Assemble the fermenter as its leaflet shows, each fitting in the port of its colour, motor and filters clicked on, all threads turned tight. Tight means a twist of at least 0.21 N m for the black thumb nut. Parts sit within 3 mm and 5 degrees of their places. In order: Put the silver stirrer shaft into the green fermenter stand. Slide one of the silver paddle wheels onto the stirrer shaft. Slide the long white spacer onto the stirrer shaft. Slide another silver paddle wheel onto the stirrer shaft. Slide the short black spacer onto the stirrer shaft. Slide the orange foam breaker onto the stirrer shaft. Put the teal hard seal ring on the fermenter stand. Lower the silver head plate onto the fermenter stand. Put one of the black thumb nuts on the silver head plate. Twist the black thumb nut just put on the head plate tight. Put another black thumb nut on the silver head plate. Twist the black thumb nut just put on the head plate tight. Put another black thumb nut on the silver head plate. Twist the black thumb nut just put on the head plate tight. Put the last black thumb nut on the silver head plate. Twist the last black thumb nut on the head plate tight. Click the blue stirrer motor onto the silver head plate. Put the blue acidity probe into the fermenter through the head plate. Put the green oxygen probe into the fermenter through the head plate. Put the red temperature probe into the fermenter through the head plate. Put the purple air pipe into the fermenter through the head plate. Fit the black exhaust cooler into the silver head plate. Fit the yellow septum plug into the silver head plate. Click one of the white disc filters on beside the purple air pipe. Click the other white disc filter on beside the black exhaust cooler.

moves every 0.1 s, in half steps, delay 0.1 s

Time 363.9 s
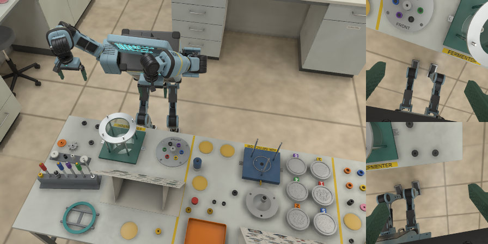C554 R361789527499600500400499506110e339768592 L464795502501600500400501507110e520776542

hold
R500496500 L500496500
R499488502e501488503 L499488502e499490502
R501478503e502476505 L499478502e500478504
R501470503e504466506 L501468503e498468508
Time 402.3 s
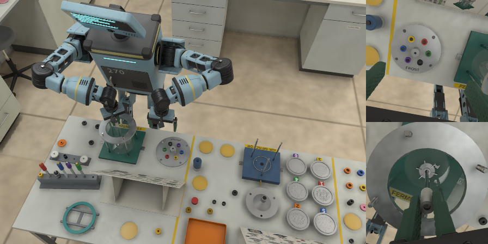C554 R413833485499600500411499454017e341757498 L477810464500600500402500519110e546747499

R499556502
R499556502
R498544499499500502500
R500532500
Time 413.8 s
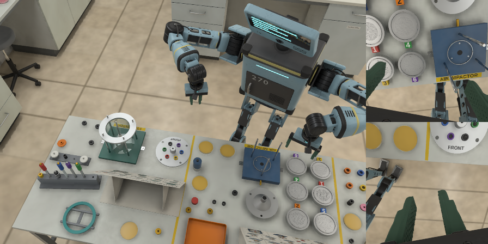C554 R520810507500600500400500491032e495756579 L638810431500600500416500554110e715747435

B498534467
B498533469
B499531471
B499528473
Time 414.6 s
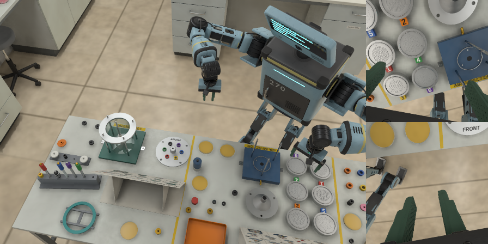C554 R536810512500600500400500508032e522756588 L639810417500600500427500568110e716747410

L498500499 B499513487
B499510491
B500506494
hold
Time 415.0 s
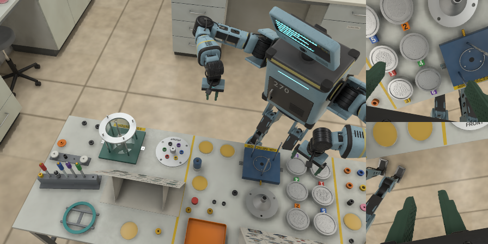C554 R540810513500600500401500511032e527756589 L639810414500600500429500571110e715747405

hold
hold
hold
hold
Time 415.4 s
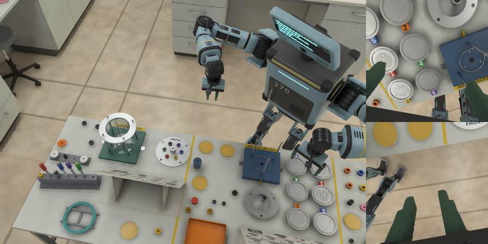C554 R539810513500600500401500512032e527756589 L638810415500600500429500571110e715747405

hold
hold
hold
R500498500 L500498500
hold
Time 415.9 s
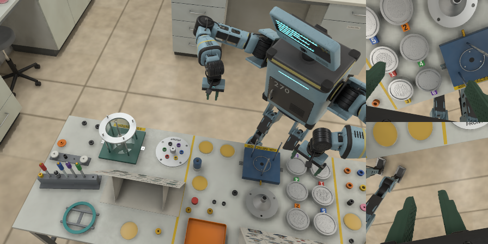C554 R539810513500600500401500512032e527756589 L639810414500600500429500571110e715747405

R500498500e497510501 L500498500e501512498
R500498500e494518499 L500498500e503518495
Re492524498 Le503524495
Re494522499 Le503524495
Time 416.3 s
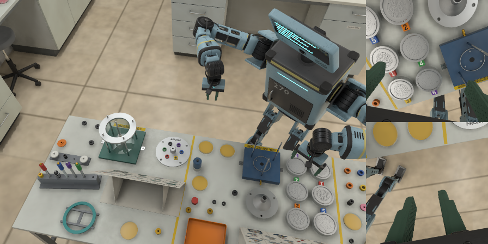C554 R540810513500600500401500512032e527759589 L639810414500600500429500571110e715750405

Re493530497 Le501532494
Re493528497 Le500530496
R500500500e492536494 Le498538495
Re494534495 Le498536495
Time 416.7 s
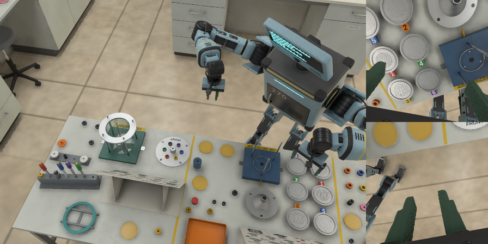C554 R540810513500600500401500511032e525766588 L639810414500600500429500571110e715758403

Re494534493 L502498501e497536496
Re494534493 Le497534496
Re495532491 Le495534497
R500500500e497530492 L500500500e495532497
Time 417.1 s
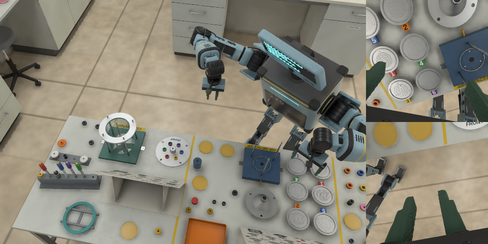C554 R540810513500600500401500512032e524773586 L639810414500600500429500571110e714766403

Re497530492 Le494530499
R500500500e498528490 Le494528499
Re498526490 L499502502e494528499
Re499522493 Le494522499
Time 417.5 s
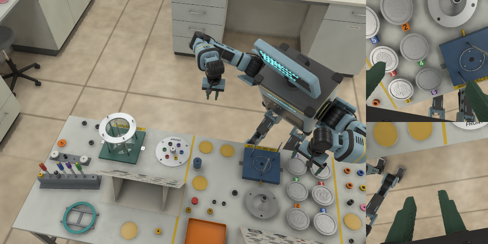C554 R540810513500600500401500511032e523779584 L639810414500600500429500570110e713772402

R500502500e499518493 L500502500e496518500
Re500514496 Le496516500
Re500512496 L500502500e497514501
L500502500e497508501
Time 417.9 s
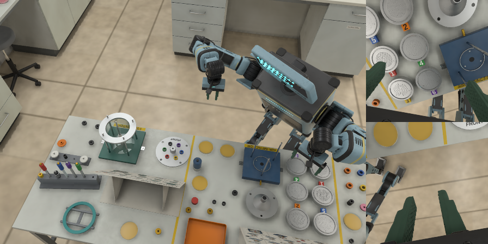C554 R540810513500600500401500512032e523783583 L639810414500600500429500571110e712776402

R500502500
hold
hold
hold
hold
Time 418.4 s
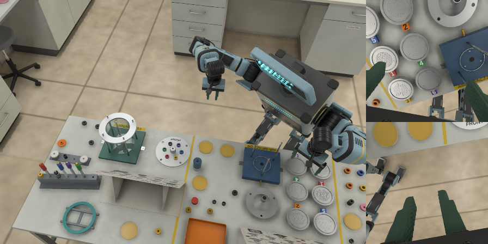C554 R540810513500600500401500512032e523783583 L639810414500600500429500571110e712776402

L513508477500490500460e511526492
L528514456500480500460e520550485
L540520435502472501460e529564485
L547524425500466500500e537558493
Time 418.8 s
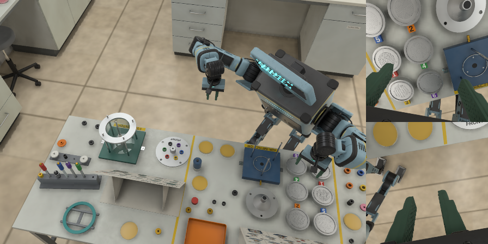C554 R540810513500600500401500512032e523783583 L644812406500600500421499561076e716785400

L548526423500464500500e539542503
L548524423500464500500
L548524421500464500500
L549524419498464499500
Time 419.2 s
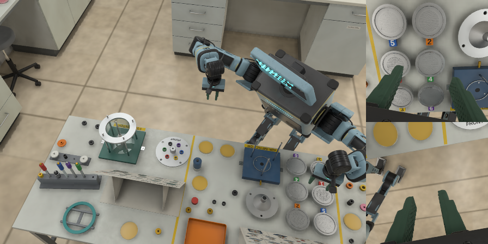C554 R540810513500600500401500512032e523783583 L653817391499600501408499540064e723792401

L549524419498464499500
L548524421500462500500
L548524421500462500500
L548524421500464500500
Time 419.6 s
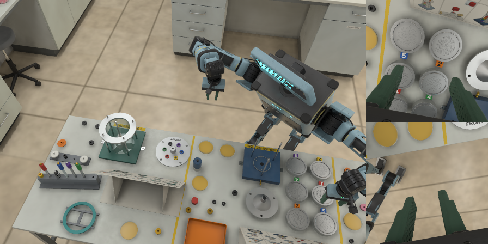C554 R540810513500600500401500512032e523783583 L664822373499600501401499513064e728797402

L547524420498464499500e507504503
L547524420498464499500e502500501
L547522420498464499500e496500498
L547524420500464500500
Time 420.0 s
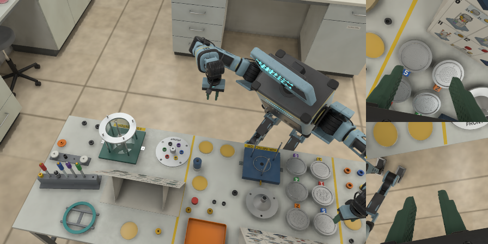C554 R540810513500600500401500512032e523783583 L676828354500600501402500482064e730799403

L547524420500464500500
L547524420498464499500
L545532424498466499500
L541544428497468501500
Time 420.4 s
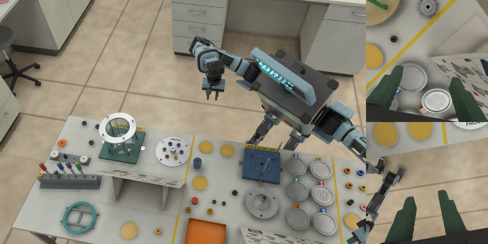C554 R540810513500600500401500512032e523783583 L685833339500600501409500459064e726799401

L531568444497476501500
L518590462498484499500
L510598474498488499500
L508592479498490499500
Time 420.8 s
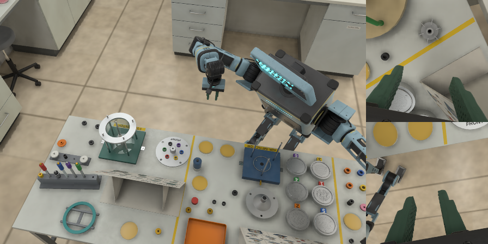C554 R540810513500600500401500512032e523783583 L692852328500600501418500443064e722804398

L508574484e494516495
L505550489499496502500e496510498
L503526495e499504497
R500500500
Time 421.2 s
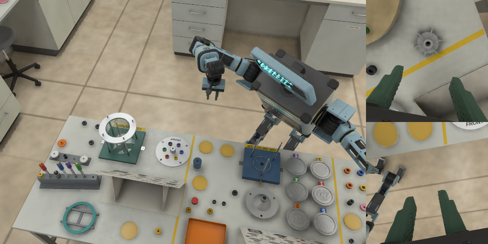C554 R540810513500600500401500512032e523783583 L693864325500600500420500440064e721807397

hold
hold
L508522493500502500500
L513544486500504500500
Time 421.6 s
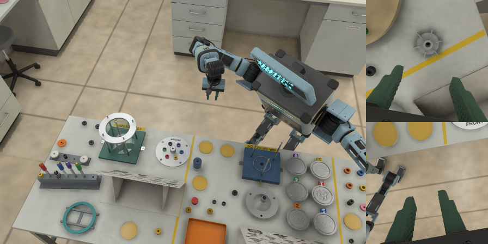C554 R540810513500600500401500512032e523783583 L693865325499600500420500441064e721806397

L517556484500506500500
L518556482498506499500
L514552485498504499500
L512550488500502500500
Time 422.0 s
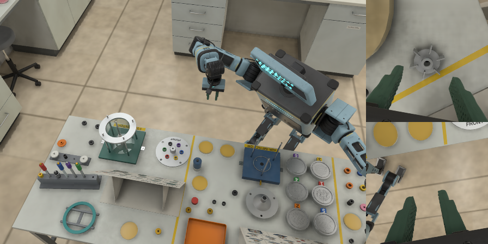C554 R540810513500600500401500512032e523783583 L697877322500600500417500444064e717810396

L508544493500502500500
L504536497
L500520500
hold
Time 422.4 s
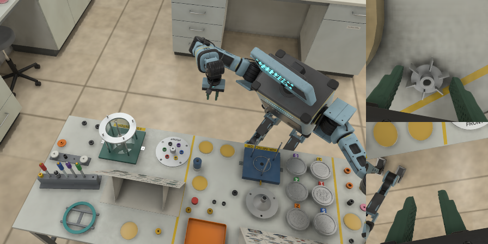C554 R540810513500600500401500512032e523783583 L698885320500600500417500445064e713815395

L500500500
L500500500500500500460
L500500500500500500460
L500500500500500500460
L500500500500500500460
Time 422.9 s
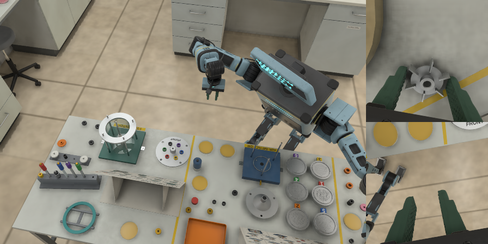C554 R540810513500600500401500512032e523783583 L698886320500600500417500445048e713815395

L500500500500500500490
L500500500500500500490
L500500500500500500490
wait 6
L499470502
L498440504
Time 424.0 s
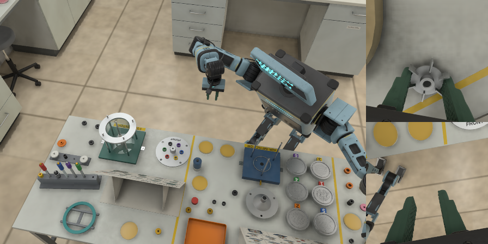C554 R540810513500600500401500512032e523783583 L698884320500600500417500445041e714814395

L494414508
L488400512
L483396516
L482396520e514462509
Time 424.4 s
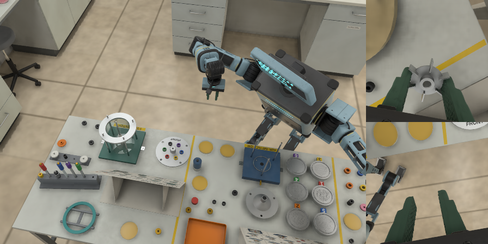C554 R540810513500600500401500512032e523783583 L696863323500600499417500445041e719807397

L480398524e510462507
L476400526e507464508
L470404535
L460410543
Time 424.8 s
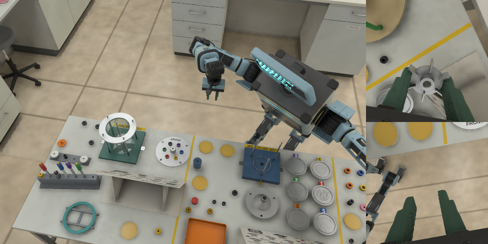C554 R540810513500600500401500512032e523783583 L691843328500600499417500444041e721801398

L451422552
L441432558
L435450567
L430466573
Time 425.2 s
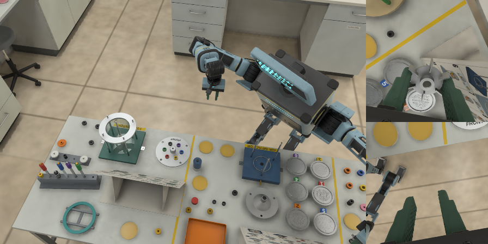C554 R540810513500600500401500512032e523783583 L678826341500600499417500444041e723796400

L426480576
L424488577
L423492579e486488496
L423492579e482482496
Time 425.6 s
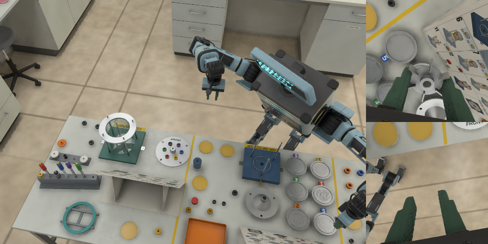C554 R540810513500600500401500512032e523783583 L662822358500600499417500444041e722794400

L423492579e478480496
L422492580
L423490579
L423490579
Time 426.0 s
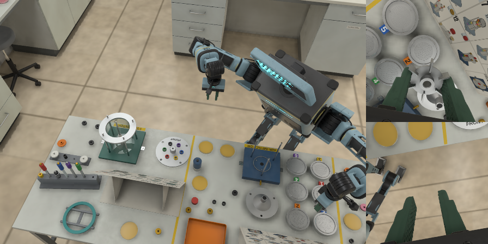C554 R540810513500600500401500512032e523783583 L648820373500600499417499444041e718791399

L423492579
L424492577e445470494
L423490579e442466497
L425490579e434466500
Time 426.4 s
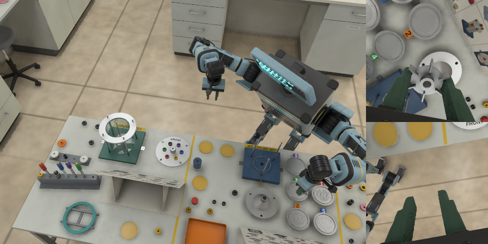C554 R540810513500600500401500512032e523783583 L629818393500600499417499444041e704784397

L426492578e431474501
L426490578502500501500e427472505
L426490578e424468511
L426490578e420470515
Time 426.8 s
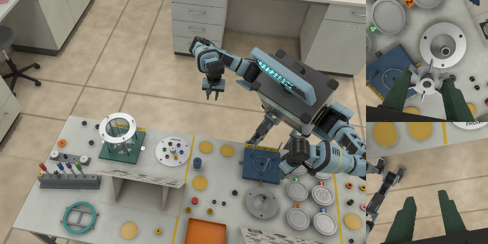C554 R540810513500600500401500512032e523783583 L613816410500600500417500444041e688777398

L426490578e418474519
L424490577e416476524
L426490578e417474531
L426490578e416476538
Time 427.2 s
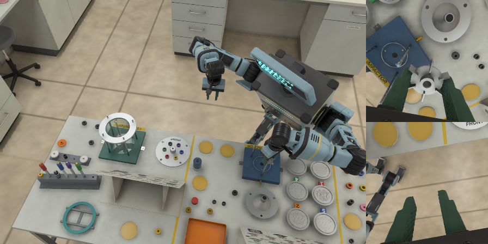C554 R540810513500600500401500512032e523783583 L597814427500600500417500444041e670772404

L426490578500502500500e416480542
L426490576e418484547
L426490576e420486553
L432490569e429490552
